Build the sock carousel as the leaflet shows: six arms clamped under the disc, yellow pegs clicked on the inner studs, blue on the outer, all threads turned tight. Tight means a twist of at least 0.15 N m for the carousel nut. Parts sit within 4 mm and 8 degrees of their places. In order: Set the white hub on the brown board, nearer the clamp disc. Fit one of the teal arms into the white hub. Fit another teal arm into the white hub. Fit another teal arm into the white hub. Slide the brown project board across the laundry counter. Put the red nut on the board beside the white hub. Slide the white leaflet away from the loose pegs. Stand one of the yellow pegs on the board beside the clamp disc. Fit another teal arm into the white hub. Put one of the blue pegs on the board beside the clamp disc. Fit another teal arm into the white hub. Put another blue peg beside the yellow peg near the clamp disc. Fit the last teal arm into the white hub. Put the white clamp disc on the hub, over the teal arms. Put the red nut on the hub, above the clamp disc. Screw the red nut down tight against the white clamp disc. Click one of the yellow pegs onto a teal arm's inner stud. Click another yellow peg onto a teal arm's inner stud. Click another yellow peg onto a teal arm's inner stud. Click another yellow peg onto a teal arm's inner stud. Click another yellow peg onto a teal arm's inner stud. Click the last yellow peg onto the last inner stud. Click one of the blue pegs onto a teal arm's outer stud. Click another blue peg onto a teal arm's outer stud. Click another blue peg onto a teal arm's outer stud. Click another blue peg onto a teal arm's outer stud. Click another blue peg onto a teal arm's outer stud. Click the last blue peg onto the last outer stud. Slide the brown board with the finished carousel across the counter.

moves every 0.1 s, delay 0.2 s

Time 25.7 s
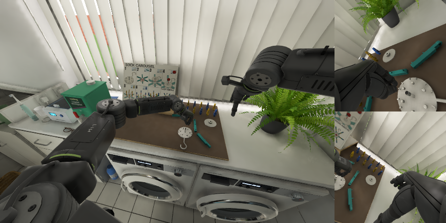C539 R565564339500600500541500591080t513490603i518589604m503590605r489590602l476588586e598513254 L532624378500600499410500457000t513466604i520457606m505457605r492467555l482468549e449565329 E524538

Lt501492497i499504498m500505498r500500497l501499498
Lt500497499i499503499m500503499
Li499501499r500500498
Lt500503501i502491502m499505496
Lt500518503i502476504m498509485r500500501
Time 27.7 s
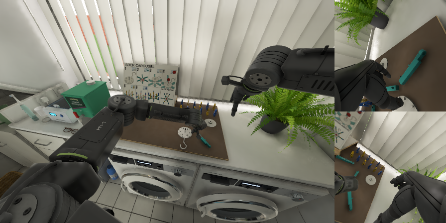C539 R565563339500600500541500591080t513490603i518589604m503590605r489590602l476588586e598513254 L547625361483593532409498458031t512490605i513431605m506464563r492467556l482467550e459562330 E524538

L518507478t501493499i501508499m500500498r500500499
L508504488506500502500t500499500i500504500m500500499r499500500
Lt500496500
Lt500496500i500503500
Lt501487497i502512497m500500498r500499498l500500499
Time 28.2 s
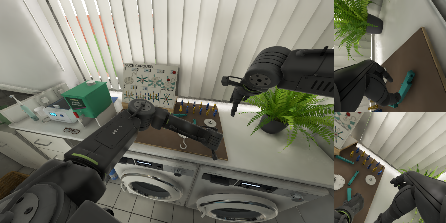C539 R565564339500600500541500591080t513490603i518589604m503590605r489590602l476588586e598513254 L556627350475582551410500456016t513482604i513442605m506464562r491467555l482467550e475564327 E524538

Lt500498500i500502500m500500501r501500500l500501500
L500504499t499503501i499496501
L499512500t499506501r500500501
L499519500500501500500
L499522500
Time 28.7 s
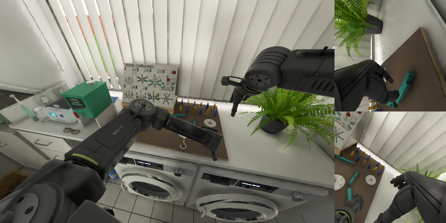C539 R565564339500600500541500591080t513490603i518589604m503590605r489590602l476588586e598514254 L556628350475582551410500457011t513478604i513444605m506464562r492467555l482468550e476565327 E524538

L499520499t500494500i500505500
L499514499t500495500
L499508499t500495500i500505500
Lt500496500i501505500
Lt500496500i501505500
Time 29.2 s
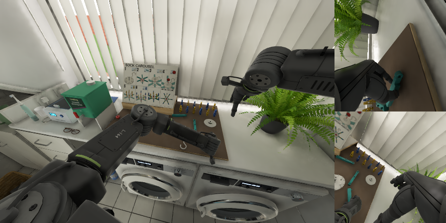C539 R565564339500600500541500591080t513490603i518589604m503590605r489590602l476588586e598514254 L556636350475582552410500457007t513475604i513447605m506464563r492466555l482468550e476570326 E524538

Lt500498499i500503499
Lt501493498i501508497m500500498r500500499l500499499
Lt501488496i502512495m500500497r500500497l501500498
Lt501487496i502513495l501499498
Lt501487496m500500497r500500498l501499498
Lr500500498l501500498
Lm500500497r500500498l500500498
L499498499r500500498l500500498
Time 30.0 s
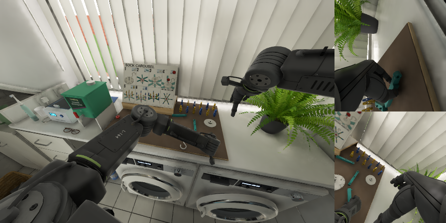C539 R565564339500600500541500591080t513490603i518589604m503590605r489590602l476588586e598514254 L556637350476582552410500457004t513473604i513450605m506463559r492466552l483466547e476570325 E524538

L499492499
L500484499498499499500m500500497r500500498l500500498
L502477500493497496500e495485504
L504473501485494493500
L506473503475490486500t502487496i502512496m500499498r500499499l500499499
L508475504466487480500
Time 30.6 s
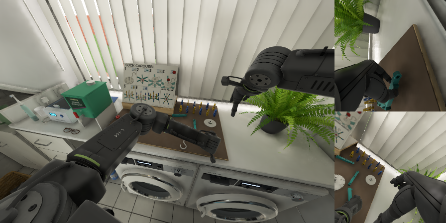C539 R565564339500600500541500591080t513490603i518589604m503590605r489590602l476588586e598513254 L557633350476584549410500456004t513473604i513450605m506463555r492466549l482467544e476568326 E524538

L509477505461485474500
L510478505459484471500
L510479505459483467500r500499499l500499500
L510480505460482465500e476523499
L509482505461482462500e475528497
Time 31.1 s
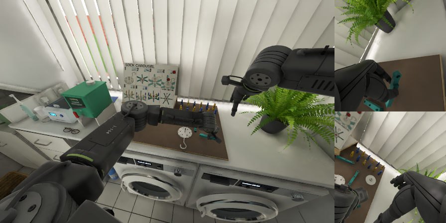C539 R565563339500600500541500591080t513490603i518589604m503590605r489590602l476588586e598513254 L561623350497600504419500441005t513473604i513449605m506462553r492466548l482466543e469567328 E524538

L508484504464482462500
L507490503469484464500
L506497502475487469500
L504506501483490477500
L502513500490493486500
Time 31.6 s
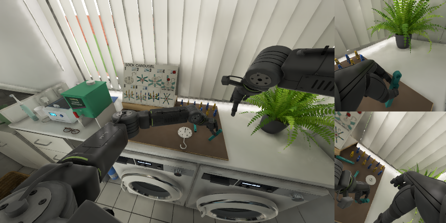C539 R565564339500600500541500591080t513490603i518589604m503590605r489590602l476588586e598513254 L567616351548578460436500423005t513473604i513449605m506462553r492465547l482465543e459578327 E524538

L500512499495496493500
L500507498
hold
L500500498500500499500
hold
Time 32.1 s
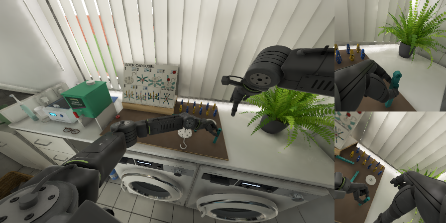C539 R565564339500600500541500591080t513490603i518589604m503590605r489590602l476588586e598513254 L569618351566559454443500418005t513473604i513449605m506462553r492465547l482465543e457587323 E524538

hold
hold
hold
L500500497501501499500
L501502497
L501504497
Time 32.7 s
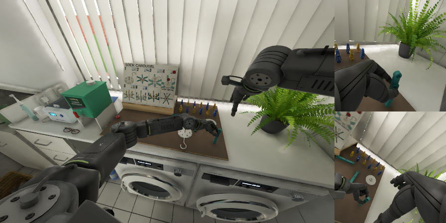C539 R565564339500600500541500591080t513490603i518589604m503590605r489590602l476588586e598513254 L569619351567559454443500418005t513473604i513449605m506462553r492465547l482465543e457587323 E524538

L500506498
L499506498
hold
hold
hold
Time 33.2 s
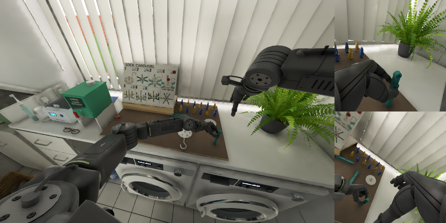C539 R565564339500600500541500591080t513490603i518589604m503590605r489590602l476588586e598513254 L569621351567558454443501418005t513473604i513449605m506462553r492465547l482465543e457589323 E524538

hold
Ri499500500m500489500r500496501 L500500499
Ri497500500m500467492r500476499l501487505
Ri496500500m501453473r501450481l504461502
Ri496500500m502462461r502451459l506447481
Rm502482467r502473457l505462461
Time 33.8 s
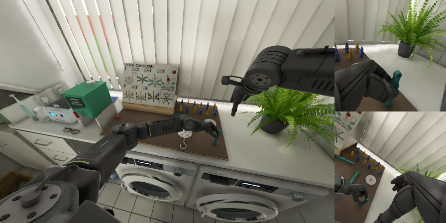C539 R565564339500600500541500591074t513490603i516589604m503565601r489572603l477579590e598513254 L569621351567558454443502418004t514473604i513449605m506462553r492465547l482465543e457589323 E524538

Rr501494474l502485465
Rl500501483
Rr500500497l500501496
Rt500504501i500491501l500500498 Lt500492498i501508498
Rt500510501i500486501 Lt500499500i500501500
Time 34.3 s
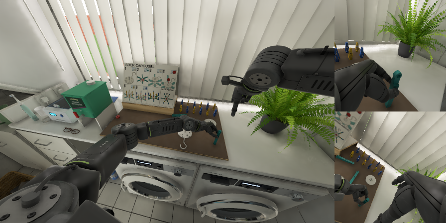C539 R565564339500600500541500591061t513489603i513589604m506537563r491534557l482533552e598513254 L569621351567558454443502418004t514473604i513449605m506462553r492465547l482465543e457589323 E524538

Rt500512501i500485501 Lt500501500i500499500
Rt500513500i500487500 Lt500501500i500499500
Rt500512500i500487500 Lt500502500i500498500
Rt500512500i500488500 Lt500502500i500498500
Rt500511500i500495500 Lt500504500i500495500m500501502r500500501l500501502
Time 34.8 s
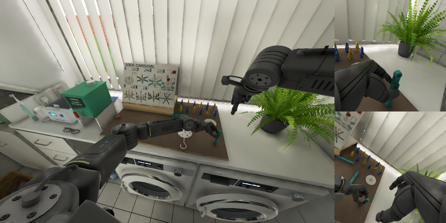C539 R565564339500600500541500591036t513504605i513569605m506537562r491533555l482532550e598513254 L569621351567558454443501418007t514475605i513447606m506462553r492465547l482465543e457589322 E524538

Rt500510500i500495500 Lt499503500m500501504r500502503
Rt500500499i500496500 Lm499501507r500501505l501502504
Rt501511498i502484497m500500498r500500498l501501498 Lt499501500r500501503l500500503
Rt500502500i500499500m499500500r500501500l501500500 Lm500500502r500500502l500500503
Rt499503501m500500501r500500501 Lm500500502r500500502l500500502
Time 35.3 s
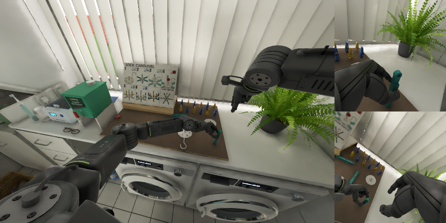C539 R565563339500600500541500591018t513517604i513558605m506537562r491533555l482532550e598513254 L569621351567558454443501418013t513479605i513442606m505464558r492466551l482467546e457589322 E524538

Rt499499501m500500501r500500501
Lm500500502r500500502l500500501
R500505500500495499500 Lr500500502l500500501
R501520504499482496500 Lm500499501l501501501
R502537508498467492500 L499495499
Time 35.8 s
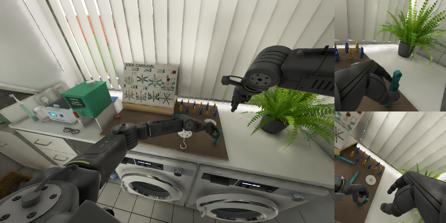C539 R565564339500600500541500591014t512520605i513558605m505537562r491534556l482532550e598513254 L569621351567558454443501418013t513479605i513442606m505464561r492466554l482466549e457589322 E524538

R504552511498454488500e517534508 L498486499
R505560512500446487500e519541508 L493478501502500502500
R505565512503442486500e519545507 L483474505504499506500
R505566511505441486500 L469476510508498511500
R505566511508442487500 L453482516511498517500e468468510
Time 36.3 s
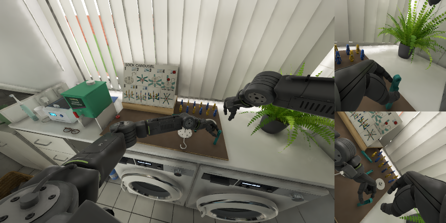C539 R567581343513599501488501599014t512521605i513558605m505537562r491534556l482532550e603523256 L568617351566560455443502418014t513479605i513442606m505463562r492466555l483467550e456587323 E524538

R505564510509447489500 L441488521514497522500e463466508
R505557508509457492500 L434492525515497525500
R504545505507469495500 L430495526516497527500
R503528502505482497500 L429497526516497528500
L428497526516497528500
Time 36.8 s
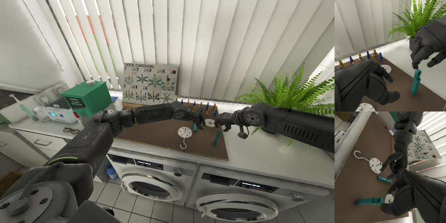C539 R569606349521595523424500565014t512521605i513558605m505537562r491534556l482532550e609544259 L547612360549581470446501416014t513479605i513442606m505463562r492466555l483467550e443575327 E524538

R500504499501497500500 L428497526516497528500e472477496
L431497526515497528500e477479496
L437498524514497526500e481481496
L449499519511497522500
L467499512507498514500
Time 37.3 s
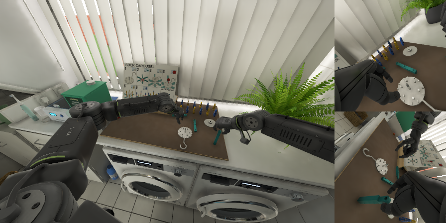C539 R570612350519594528418500557014t512521605i513558605m505537562r491534556l482532550e610551259 L518612372516598492450501414014t513479605i513442606m505463562r492466555l483467550e430566326 E524538

hold
hold
hold
hold
hold
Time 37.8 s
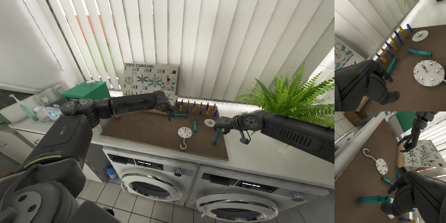C539 R570612350519594528418500557014t512521605i513558605m505537562r491534556l482532550e610551259 L506611376501600500452500413014t513479605i513442606m505463562r492466555l483467550e425562324 E524538

hold
hold
R499499497 L500499498
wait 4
R500506500500499500500
R501514501
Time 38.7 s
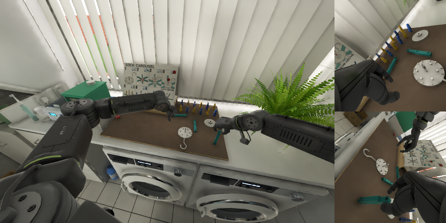C539 R570611349519594528418500557014t512521605i513558605m505537562r491534556l482532550e610551259 L506611376500600500452500413014t513479605i513442606m505463562r492466555l483467550e425562324 E524538

R501521501500499499500
R501523501t500504500i500497500
R500519500t500506500i500495500
R500512499500500500500t500506500i500495500
R499507498t500505500i500495500
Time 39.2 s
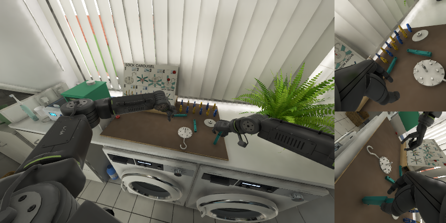C539 R570618350519594528417500556011t512522605i513556605m505537562r491534556l482532550e609554260 L506612376500600500452500413014t513479605i513442606m505463562r492466555l483467550e425562324 E524538

Rt500505500i500495500
Rt500505500i500499500 L501500500
R501505499t501505498i501495498l500500499
Rt501509496i502490496m500500498r500500501l500500498
Rt501513495i502486495m500500497r500501498
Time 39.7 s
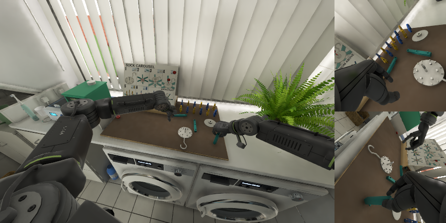C538 R570619351519594529417500556004t513528605i513552606m505537562r491534553l482532550e609556261 L506611376500600500452500413014t513479605i513442606m505463562r492466555l483467550e426562325 E524538

Rl501500498
Ri502488496m500500497r500501498l501501498
Rr500501498
Rt501514495m500500497l500500498
R501498499t499510496i501495498r500501499l500500498
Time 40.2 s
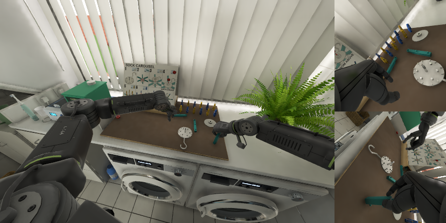C538 R570620350519594528417500556000t514531604i514546604m505537559r491535549l482533547e609556261 L506611376500600500452500413014t513479605i513442606m505463562r492466555l483467550e426562325 E524538

R500487499500501500500t500506498i501496498m500500497e499491501 Le500500500
R501479500500507500500i501495498l500501498e499481500
R502480501500512500500t499497503i499503503m500499506r500498508l500500505
R501487501500511500500t499498502
Rt499501501i499499501
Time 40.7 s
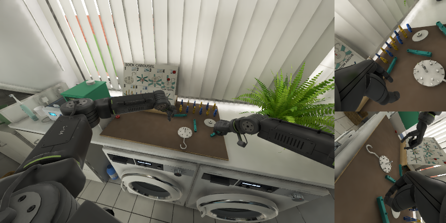C539 R570616350520594527419500559000t514535602i515544603m506537555r491536548l482534544e609553260 L506611376500600500452500413014t513479605i513442606m505463562r492466555l483467550e425562324 E524538

Rt500502500i501496500
Rt500505498i501493497r500500499
Rt501511496i502488495m500500498r500500497l500500498
Rt501513495i502487494m500500497l501500498
R502499492499499501500t501504499i501496499r500500498l501500498
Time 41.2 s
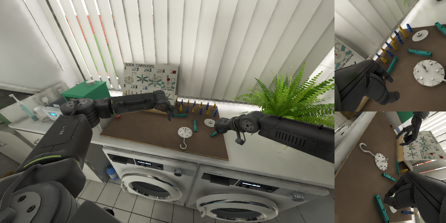C539 R571614351522594525424501565000t513535604i514544605m506536562r492534555l482533550e608549261 L506611376500600500452500413014t513479605i513442606m505463562r492466555l483467550e425562324 E524538

R509498473497496503500t501503499i501497499m500500497r500500498l501500498
R517496453494493505500r500500498l500500498
R523495439492491507500m500501498r500501498
R525495433490490507500
R525495431490490507500e527507447
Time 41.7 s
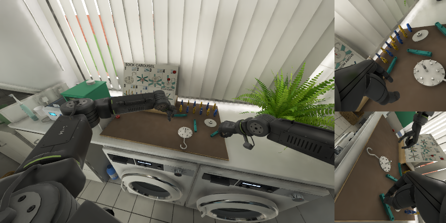C539 R574614342518596522421501562000t512535604i514544605m506536557r492534551l482533546e613550255 L506611376500600500452500413014t513479605i513442606m505463562r492466555l483467550e425562324 E524538

R524495431489489507500e522505448
R524496431489489507500m500500501e518504449
R524496431488489507500
R524495432488489507500t500503499i500497499
R522495438489490506500
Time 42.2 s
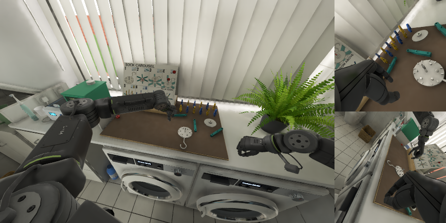C539 R584612314507599511413500550000t512535604i514544605m506537557r492535550l482533546e624552233 L506611376500600500452500413014t513479605i513442606m505463562r492466555l483467550e425562324 E524538

R515497457
R507498476
hold
R500499497498499500500
hold
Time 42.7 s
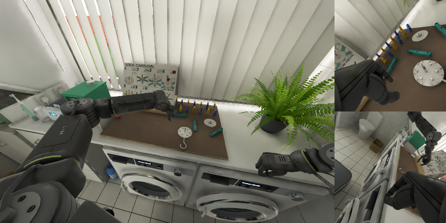C538 R590611296500600501409499541000t512535604i514544605m506537557r492535550l482533546e627554217 L506611376500600500452500413014t513479605i513442606m505463562r492466555l483467550e425562325 E524538

hold
hold
R499500499 B504496499
B513486496
B523474494
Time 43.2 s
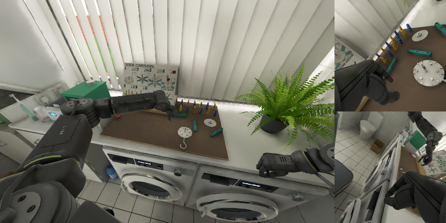C539 R590611295500600500409500540000t512535604i514544605m506537557r492535550l482533546e627554217 L506611376500600500452500413014t513479605i513442606m505463562r492466555l483467550e425562325 E524538

B531466492
Ri501497499 B534463490
B533464490
B527470492
B517481495
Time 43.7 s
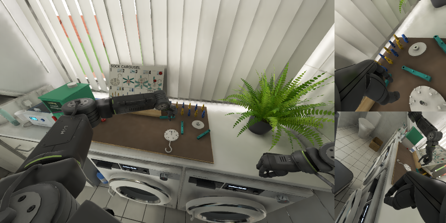C539 R590612295500600500409500541000t512535604i514544605m506537557r492535550l482533546e623554216 L506611376500600499451499413014t513479605i513442606m505463562r492466555l483467550e422562323 E524538

B507492498
hold
hold
hold
hold
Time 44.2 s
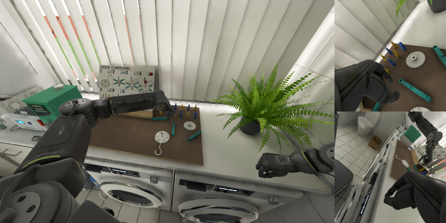C538 R590611295500600500409500540000t512535604i515544605m506537557r492535550l482533546e627553217 L506611376501600500452500412014t513479605i513442606m505463562r492466555l483467550e425562325 E524538

hold
hold
hold
hold
R499499499
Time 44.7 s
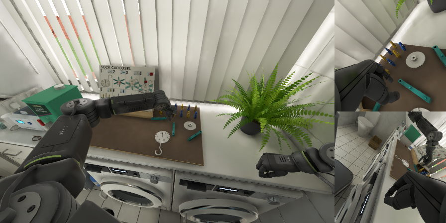C539 R590611295500600500409500540000t512535604i515544605m506537557r492535550l482533546e627554217 L506611376500600500452500413014t513479605i513442606m505463562r492466555l483467550e425562325 E524538

hold
hold
hold
hold
Lt500502500i500498500m500500501
Lt500509501i500490501m499500511
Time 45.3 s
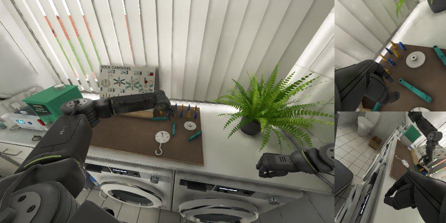C539 R590611295500600500409500540000t512535604i515544605m506537557r492535550l482533546e627554217 L506611376500600500452500413014t513479605i513442606m505463562r492466555l483467550e425562325 E524538

Lt500520501i501480501m498486531
Lt500526499i504477499m499466539
Lt500522497i505483498m499454528
Li506488498m502461512
Lt500506499m502478502
hold
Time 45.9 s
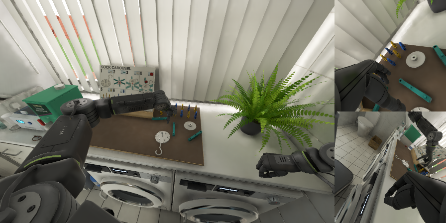C539 R590611295500600500409500540000t512535604i515544605m506537557r492535550l482533546e627554217 L506611376500600500452500413067t512505604i516417606m504433603r492466555l483467550e425562325 E524538

hold
L501500498500498500500t500497501i500502501
L512504494499488498500t500490501i500509501m500506500
L524508489498477495500t500485501i500514501m500511500
L537513483498465492500t500487500i500512500m500511500
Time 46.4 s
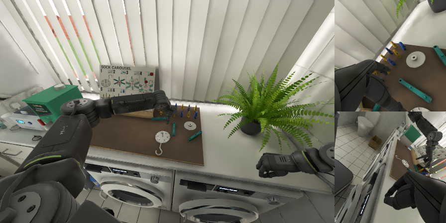C539 R590611295500600500409500540000t512535604i515544605m506537557r492535550l482533546e627554217 L507611376500600500453500412081t512509604i520412605m505411606r492466555l483467550e425562325 E524538

L546516479498457490500t500489500i500510500m500511500e553506513
L551517476500453489500t500488500i500511500m500512500e565495513
L552517476501451489500t500486500i500511500m500512500e575484510
L550518476503452489500i500511500m500512500e585472505
Re500503500 L546519478504455490500t500497500i500506500m500506500e588467497
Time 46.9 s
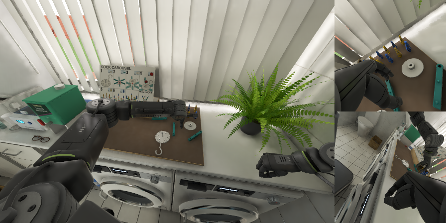C539 R590611295500600500409500540000t512535604i515544605m506537557r492535550l482533546e627554217 L523617369513599499504499400044t512488605i520433606m505430606r492466555l483467550e441564329 E524538

Re500505501 L536518483505463493500t500497500i500504500m500506500e578474491
L526516488504472495500t500498499i499503499m500502499e560486488
L515511492503483497500t501492499i499505499m500504499r500500498l500500499e539494490
Re499498502 Lt501500500i500501500m500501500r499500500l499500500
Lt500497500i500502500m500503500l500500499
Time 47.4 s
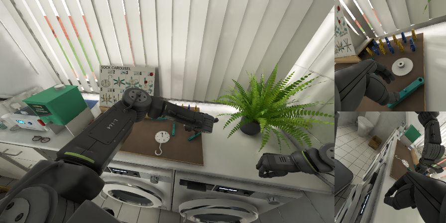C538 R590611295500600500409500540000t512535604i515544605m506537557r492535550l482533546e626555217 L540626362520597513554500416025t512479604i520442605m505440605r492466555l483467550e472555328 E524538

L499500499t500503500i500498500m500500501r500500501l500500501
Li500498500
Lm500499500
hold
hold
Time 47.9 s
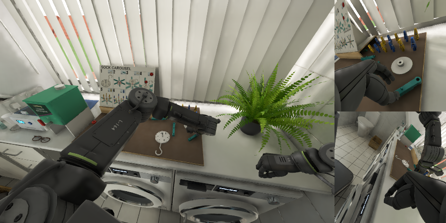C539 R590611295500600500409500540000t512535604i515544605m506537557r492535550l482533546e627554217 L541627361521597515558500419024t513479604i520442605m505442606r492466555l482467550e477554327 E524538

L498499500
Ri500496499
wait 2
L498508499e503503499
Re500500502 L498517499500500499500e508503497
L498522499e510506498
L499521499t500499500i500502500m500503500
L498516500t500496500i500504500m500505500
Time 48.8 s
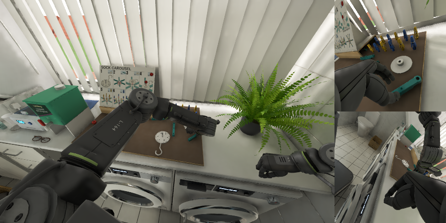C539 R590612295500600500409500540000t512535604i514544606m506537557r492535550l482533546e627554217 L541629361521597515558500419025t513480604i520442605m505442605r492466555l482467550e478555327 E524538

Ri501497499 L499510499i500504500m500505500
L498505499i500504500m500505500
Lt500497500i500504500m500505500
Li500504500m500505500
L499500500t500497501i500504500m500505500
